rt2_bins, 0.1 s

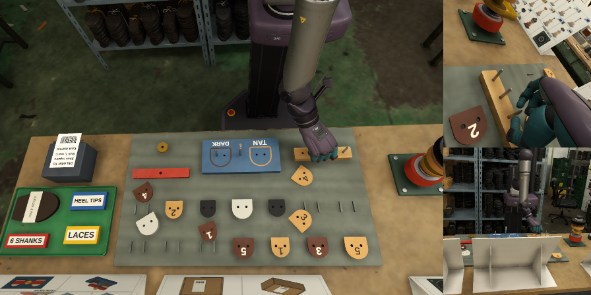R 451 84 902, 6 5 -100, 77 64 8, 6, tips 18 32 106, 18 62 108, 7 44 74, -10 41 66, -22 39 60. Base. Camera 743 -155 1634, -39 -6 -92, 0 100 -7

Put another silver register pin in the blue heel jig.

0 128 128 128 128 128 128 238 128 128 128 128 128 128 128 128 128 128 128 128 128 128 128 128 128 128
